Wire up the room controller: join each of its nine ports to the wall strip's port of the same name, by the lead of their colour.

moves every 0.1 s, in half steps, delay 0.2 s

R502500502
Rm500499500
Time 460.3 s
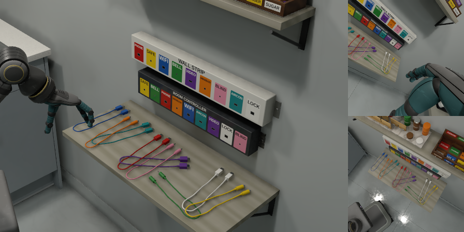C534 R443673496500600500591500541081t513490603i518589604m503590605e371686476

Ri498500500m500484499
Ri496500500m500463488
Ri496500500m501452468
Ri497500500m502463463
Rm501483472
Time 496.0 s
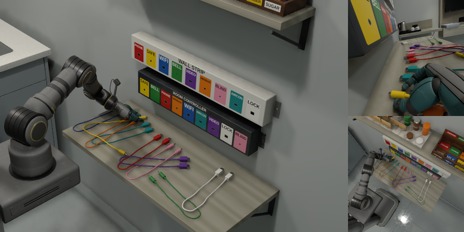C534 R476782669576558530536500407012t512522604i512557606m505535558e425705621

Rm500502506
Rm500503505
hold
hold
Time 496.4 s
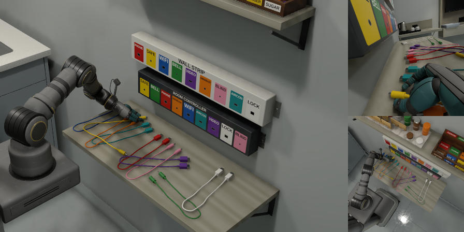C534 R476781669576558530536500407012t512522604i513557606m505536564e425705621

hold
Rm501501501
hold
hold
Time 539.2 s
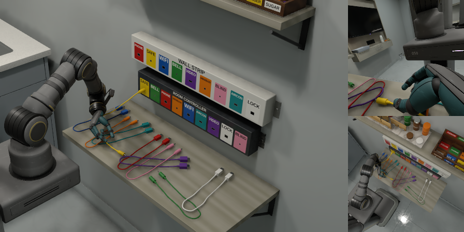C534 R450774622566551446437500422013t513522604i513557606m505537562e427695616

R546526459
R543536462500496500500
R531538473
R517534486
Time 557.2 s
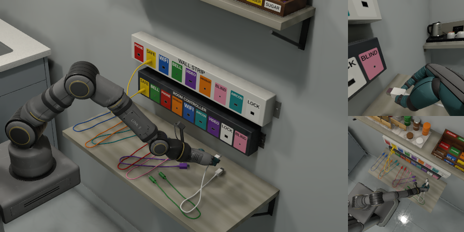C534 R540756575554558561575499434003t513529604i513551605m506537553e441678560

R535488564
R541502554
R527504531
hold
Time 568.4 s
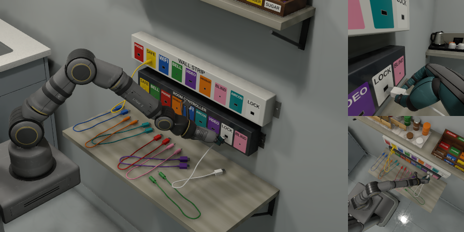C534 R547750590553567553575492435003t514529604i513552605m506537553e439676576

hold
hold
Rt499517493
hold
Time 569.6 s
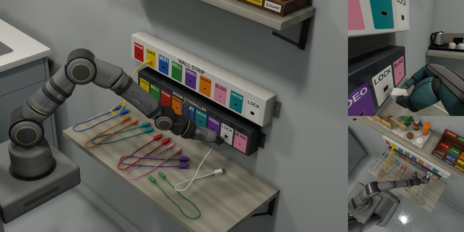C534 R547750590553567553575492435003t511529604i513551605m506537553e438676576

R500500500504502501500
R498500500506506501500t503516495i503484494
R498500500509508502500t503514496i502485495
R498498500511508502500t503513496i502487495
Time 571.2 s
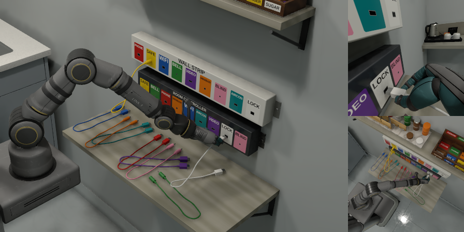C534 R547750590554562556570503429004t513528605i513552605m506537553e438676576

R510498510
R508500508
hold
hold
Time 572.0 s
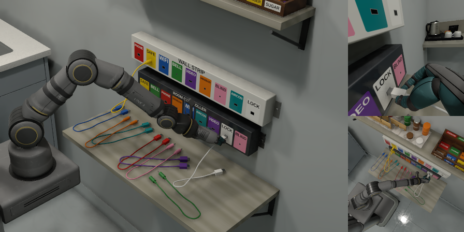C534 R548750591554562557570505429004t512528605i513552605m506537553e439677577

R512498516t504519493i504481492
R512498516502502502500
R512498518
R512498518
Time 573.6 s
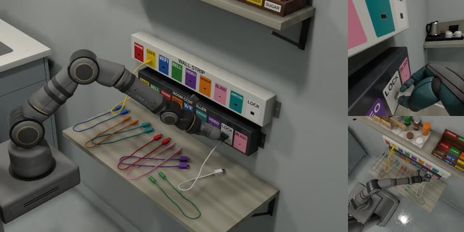C534 R551748594555561557569505428000t508530603i515549605m506537553e440678580

Rt501498500i501503500
Rt501497500i501504500
Rt501493501i499509501m500499504
Rt502493501i497509501m500499506
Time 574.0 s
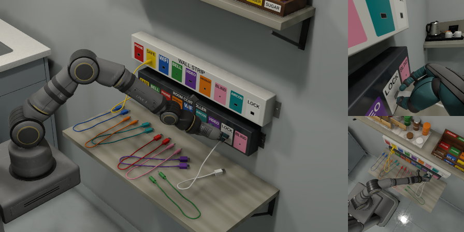C534 R551748594555561557569505428004t510528604i517551605m506537553e440678580

Ri497505501m499499506
Rt502497500i497501500m499500505
Rm499500504
hold
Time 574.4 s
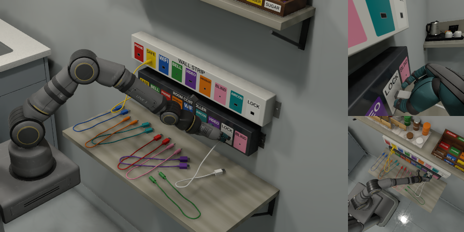C534 R551748594555561557569505428014t511521605i515559606m505536559e440678580

Ri499500500
Rm500501501
hold
R497502497502500498500
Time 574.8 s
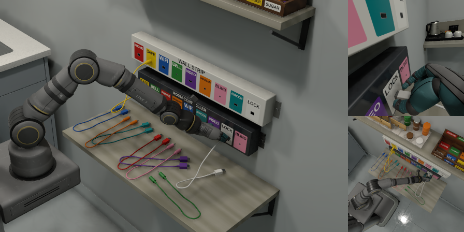C534 R551748594555561557569505428014t512520604i513559605m505536562e440678580

R492504490507500492500
R484506481511500485500
R479506478516500480500
R480504482518500478500
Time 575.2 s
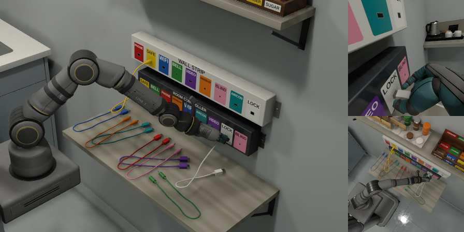C534 R550748593557559558569505428015t512520604i513559605m505537562e440677578

R487506487521500475500
R492510492523500472500
R494512493524500470500e525526476
R495512495524498470500t501504500i500495500e527530482
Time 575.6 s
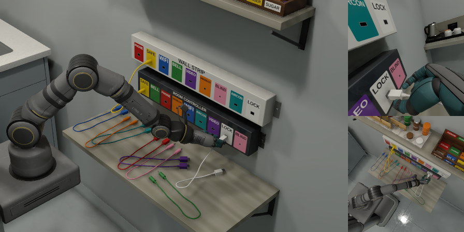C534 R547749590564543564570503428015t512520604i513559605m505537562e441677569

R495512495526498470500
R495510495523498472500t500504500i500494500
R496506499515500482500t500504500i500494500
Ri500494500
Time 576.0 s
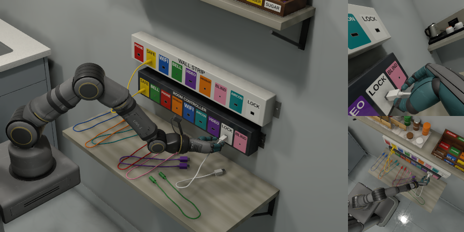C534 R546750589569521569570501429010t513523604i513555606m505537562e446682565

R500500500t500503500i501494500
Rt500504500i501494500
Rt500504500i500499499
R502500502t500504500i500500499
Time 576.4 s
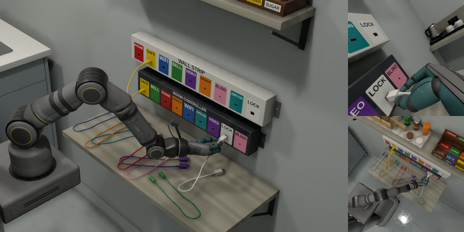C534 R546751589570514570570500429004t513527604i513549606m505537563e448685564

R506500507t500504500
R509498512t500504500
R511498514t500504500
R514498515t500502499i500498499
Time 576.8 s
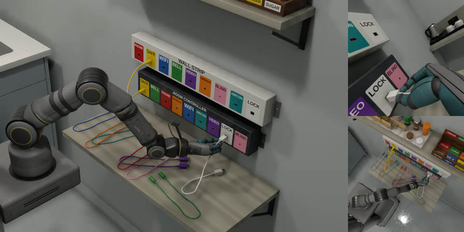C534 R546751589570514570570500429000t513531604i513549605m505537562e448685564

Rt501506498i501492498m500500498
Rt502510496i502488496m500500497
Rt502511496i502487496
Rm500500497
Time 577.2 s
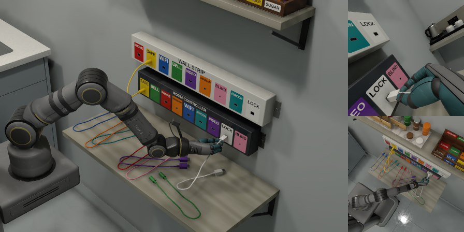C534 R547750590571514569570500429000t512534604i513548605m505537561e448686565

hold
Rm500500497
hold
R509500514t502512495i502488495m500500497
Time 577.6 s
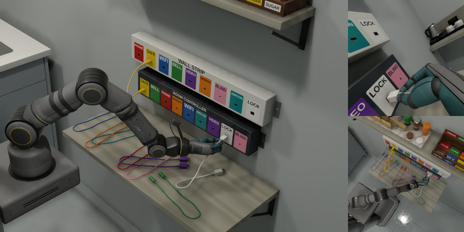C534 R547750590571514569570500429000t512533604i513547605m505537558e448686565

R510500518
R511500520m500500498
R511500522m500500498
R511500520m500500498
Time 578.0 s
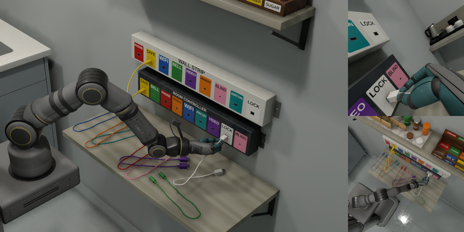C534 R547750590571514569570500428000t512533604i513547605m505537556e448686565

hold
hold
R511500520
hold
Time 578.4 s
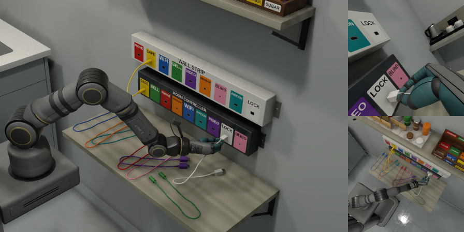C534 R547750590571514569570500428000t512533604i514547605m505538554e448686565

Rm500500499
R507500511t502510497i502491497m501500500
R498500500t501500499i500499499m500500503
R495500495500500500500t501490500i500509500m500499507
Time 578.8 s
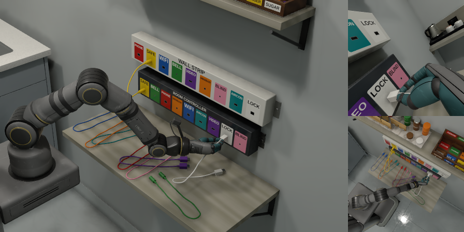C534 R547750590571514569570500428000t512533604i514547605m505538553e448686565

Rt500488501i499511501m500499508
Rt500487501i499512501
Rt500493500i499506500m500500504
Rt500497500i500502500m499500503
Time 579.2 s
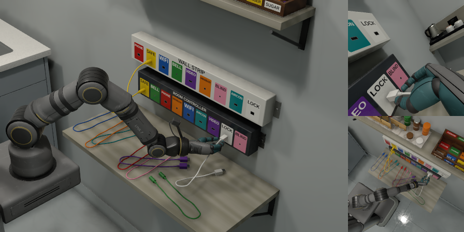C534 R547750590571514569570500428009t513524604i513555605m506536560e448685565

hold
R495494497i500499500
R487484495t500501500m500501501
R468478493497502503500
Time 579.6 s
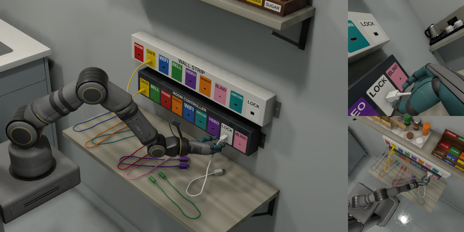C534 R547750590571514569570500428016t513519604i513559606m505536563e448685565

R445478494492506508500m500500499
R426492498487512515500
R414512501484518520500
R419534504481522525500
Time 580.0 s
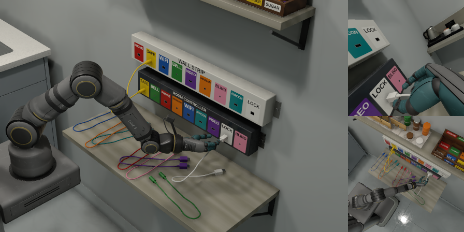C534 R540747588572518567568500427015t513520604i513559605m505537563e444680565

R431554505478526530500
R454568504478530531500
R478580501479532533500
R505580495482530531500
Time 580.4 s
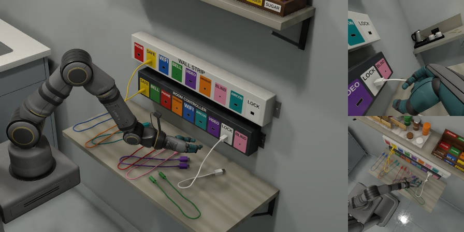C534 R527754588576537553557500418015t513520604i513558605m505536563e437673570

R528572488487526525500
R537556483492518518500
R537538483496512511500
R526522488497506505500
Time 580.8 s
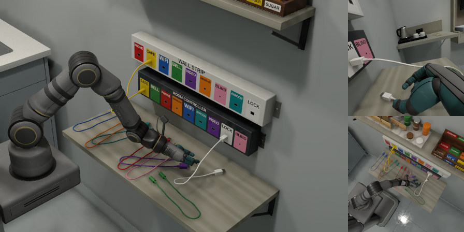C534 R528768586576554535542500409015t513520604i513558605m505536563e441678576

R515510493
hold
hold
hold
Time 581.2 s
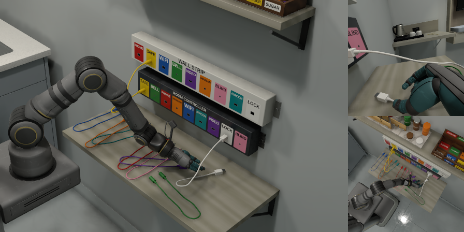C534 R532772584576557531538500408015t513520604i513558605m505536563e445683577

hold
hold
R511504504
R522508507500502502500
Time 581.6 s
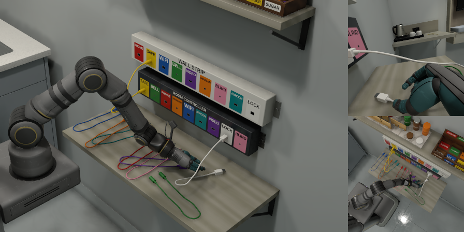C534 R532772584576557531538500408015t513520604i513558605m505536563e445683577

R541516511500504502500
R554522515500504502500
R559532516498506502500
R554538515
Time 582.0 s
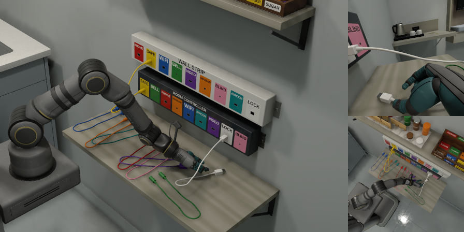C534 R537774585576558530537500407015t513520604i513558605m505536563e447685578

R539538510
R524532505500502500500
R511520502
hold
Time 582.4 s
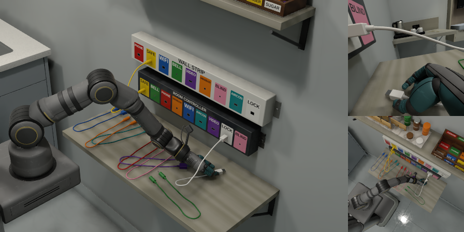C534 R546781588576559528535500406015t513520604i513558605m505536563e452695581

hold
Rt500502500i500498500
Rt500504500i500496500
Ri500495500
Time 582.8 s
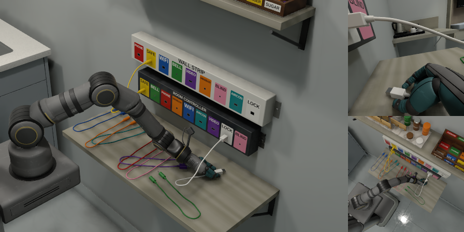C534 R546782588576559528534500406015t513520604i513558605m505536563e453697581

Rt499504500i500495500
Rt499504500i500495500
Ri500495500
Rt499504500i500494500
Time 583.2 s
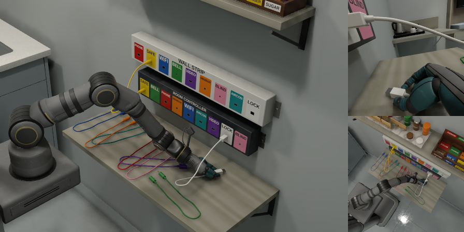C534 R547782588576559528534500406009t514524604i513554606m505536563e453698581

Rt499504500i500493500
Rt499503499i500495498m500500499
Rt500508497i501492496m500500498
Rt501511496i502489495m500500497
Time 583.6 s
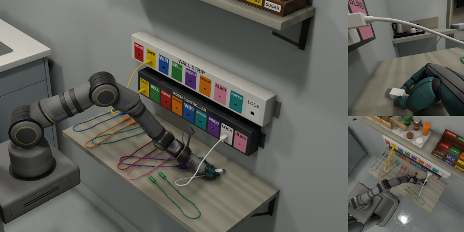C534 R547782588576559528534500406005t513526605i513551607m505536563e453697581

hold
Rt500511497m500500497
hold
hold
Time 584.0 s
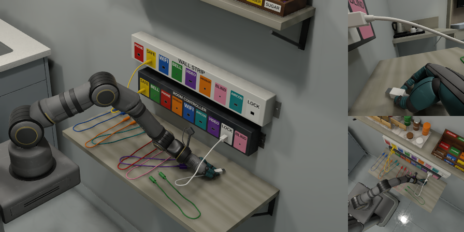C534 R547782588576559528534500406004t514526604i514550605m505536560e453698581

R488490501500498500500m500500497
R472478502
R453456502500494498500t500508498i501493498
R437440504500490500500t500505499i500496499m500500498
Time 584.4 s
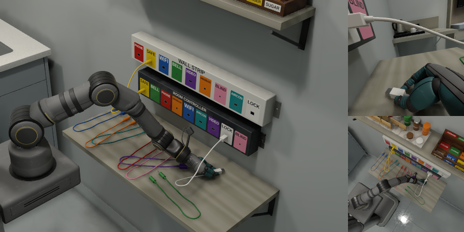C534 R545782588576559528535500406004t513526604i514550605m505537557e453697581

R429422504500486500500
R429410502500484502500t500506498i500494498
R438396495499480504500t501507498i501493498
R452388488497478507500t501508498i501492498m500501499
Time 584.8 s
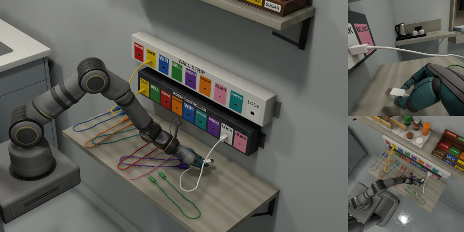C534 R534771589574559533541500409005t513526604i513551605m505537555e446685579

R477384479497478507500t501509497i501491497
R499382469497478505500t501511497i502490497m500501499
R522386460497480505500t501509497i502491497m500500499
R537390453497480505500t501506499i501494499
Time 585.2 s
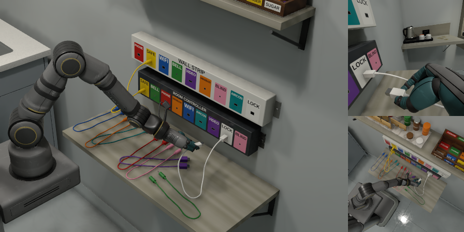C534 R527751586567561541552501415005t513527604i513550605m505538554e431669574

R552398449497482505500t500504499i500495499m500500501
R562410447497484505500
R560430458498486502500m500500502e514510534
R554446474498488500500t501505499i501494498e522516552
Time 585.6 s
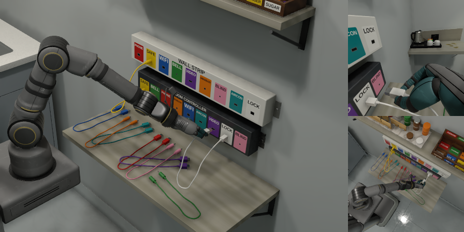C534 R533733578560564548561501421005t513526604i513551606m505538554e421664570

R547456483498492498500i501495498e526520552
R543460482498494498500e527522539
R552462478500496500500e539528526
R569460478500494500500e555540518
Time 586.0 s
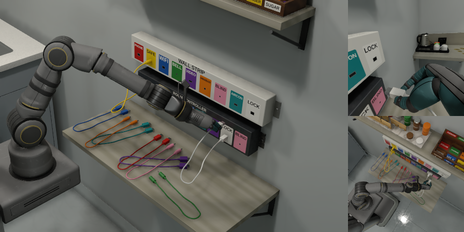C534 R543723573556565551567501426006t513526604i513551606m505538555e424666577

R576464481500494500500
R566472485t500506498i501494498
R545482492500496500500t500507498i501493498
R524490497t500509498i501492498m500500499
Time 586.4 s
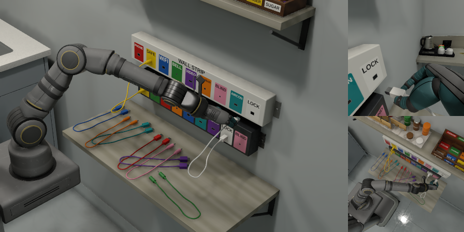C534 R554717570554565553570501428006t513526604i513551605m505538555e433672581

Ri501491497m500500498
R502498502500500498500t501506498i501494498
Rt501504499i501495499m500499500
R500500500
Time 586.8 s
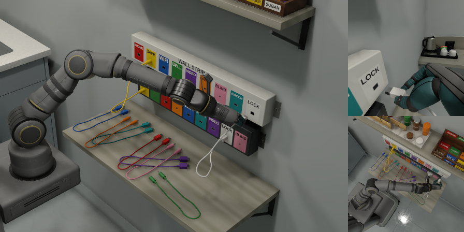C534 R558715569553565554571501429005t513527604i513551605m505538554e438677581

Rt500505499m500500502
hold
hold
R508498507498500502500
